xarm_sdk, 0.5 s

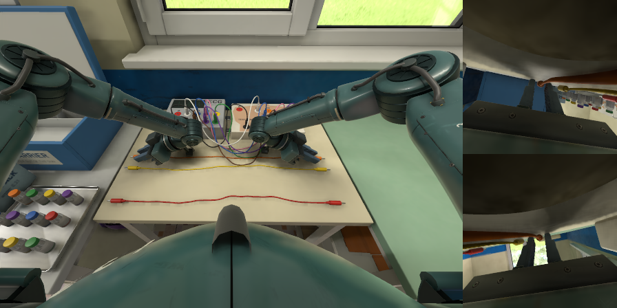R 463 -266 14, -9 -88 -47, 99 -10 0, 21. L 469 297 14, 0 88 -47, -100 0 0, 21. Base. Head 0 49. Camera 107 0 431, 66 0 -75, 0 -100 0
right.set_servo_cartesian([463.2, -265.9, 14.4, 179.9, 62.1, 84.1])
right.set_gripper_position(159)
left.set_servo_cartesian([468.9, 296.7, 14.4, -180.0, 62.2, -90.0])
left.set_gripper_position(159)
base.move(0.0, 0.0, 0.0)
head.move(0.1, 48.7)

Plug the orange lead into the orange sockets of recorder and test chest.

right.set_servo_cartesian([463.2, -265.9, 12.5, 180.0, 62.0, 84.3])
right.set_gripper_position(0)
left.set_servo_cartesian([469.1, 296.5, 13.5, -180.1, 62.1, -90.1])
left.set_gripper_position(0)
base.move(0.2, 0.0, 0.0)
head.move(0.0, 48.6)
